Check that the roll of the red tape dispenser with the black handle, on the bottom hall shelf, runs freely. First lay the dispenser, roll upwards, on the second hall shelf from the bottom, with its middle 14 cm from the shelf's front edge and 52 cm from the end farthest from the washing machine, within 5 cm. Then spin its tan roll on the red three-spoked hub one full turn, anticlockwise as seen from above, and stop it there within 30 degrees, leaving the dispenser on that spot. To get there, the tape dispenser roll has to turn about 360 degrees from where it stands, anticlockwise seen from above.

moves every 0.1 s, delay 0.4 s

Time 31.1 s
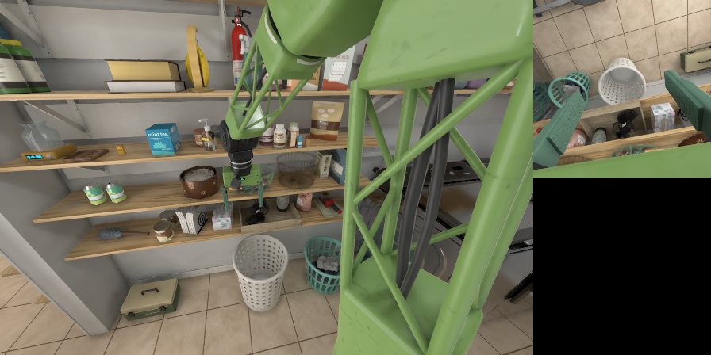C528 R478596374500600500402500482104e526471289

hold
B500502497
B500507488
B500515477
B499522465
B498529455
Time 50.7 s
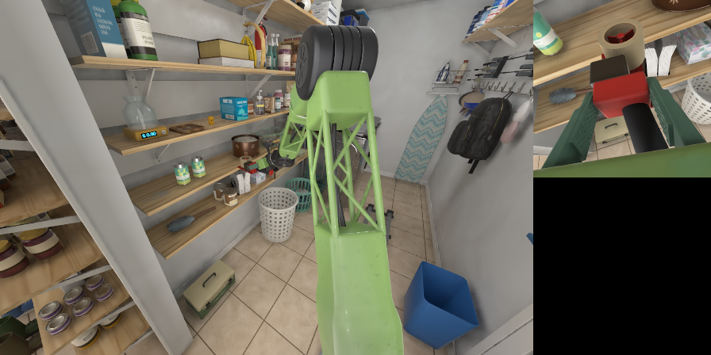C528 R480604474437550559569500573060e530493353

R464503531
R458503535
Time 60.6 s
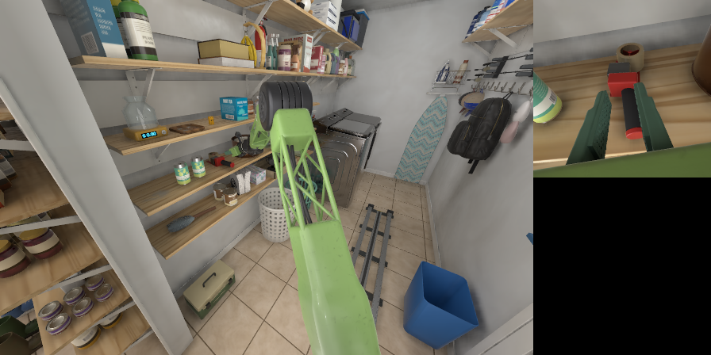C528 R439595508425539554555490583037e509515379

R511491492498500501500
R505497496
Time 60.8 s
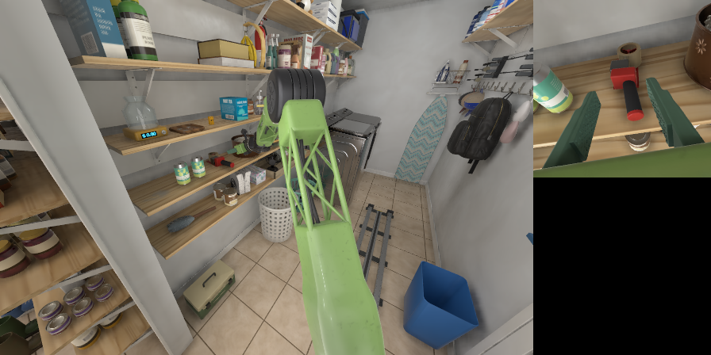C528 R447590503425538554557495582066e515508373

hold
hold
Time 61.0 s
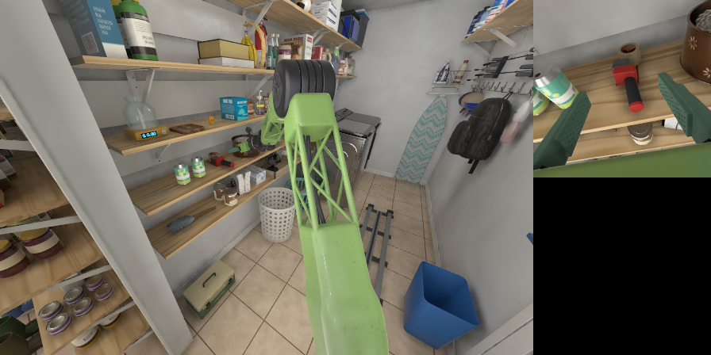C528 R452587499425537554558499581095e518504368

hold
hold
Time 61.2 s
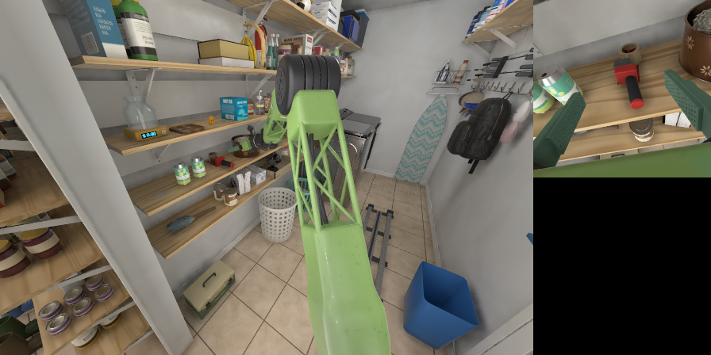C528 R454585497424537554558500581104e520502366

hold
hold
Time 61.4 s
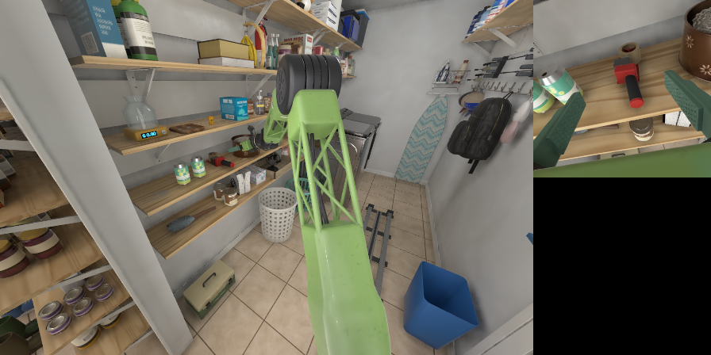C528 R454585497424538554558500582104e520502366

hold
hold
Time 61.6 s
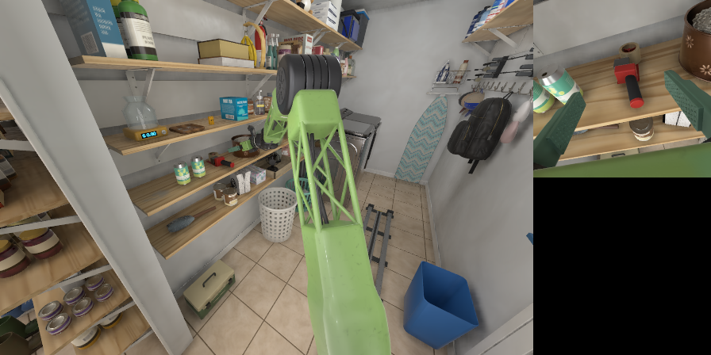C528 R454585497424538554558500582104e520502366

hold
hold
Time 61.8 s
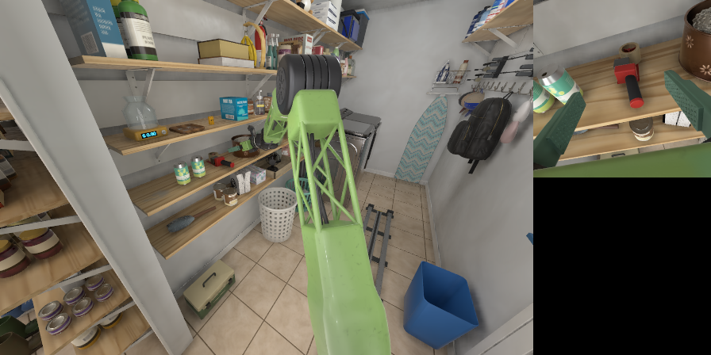C528 R454585497424538554558500582104e520502366

hold
hold
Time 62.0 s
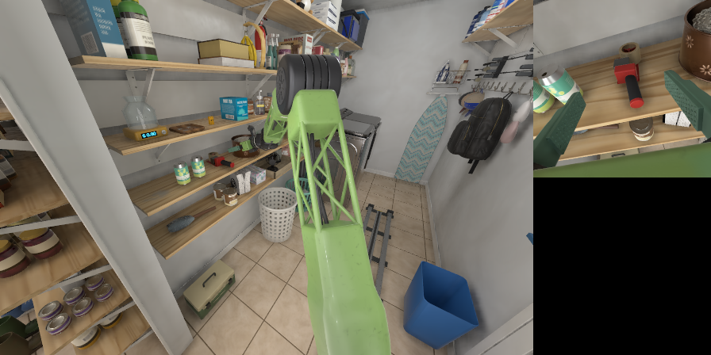C528 R454585497424538554558500582104e520502366

done
